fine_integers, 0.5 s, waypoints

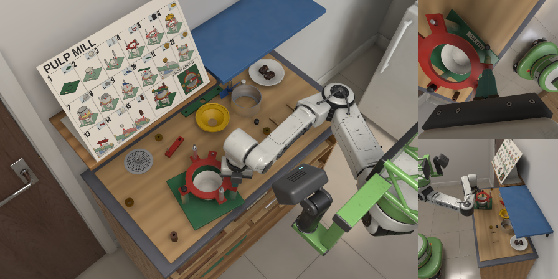R 719 136 154, 0 0 -100, -72 -69 0, 0. Base. Camera 341 601 1359, 39 -36 -85, -68 -74 0
71924,13622,15410,-28843,12363,-23,0,0,0,0

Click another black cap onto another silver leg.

71965,13509,14003,-28840,12363,-16,0,-2,-1,0
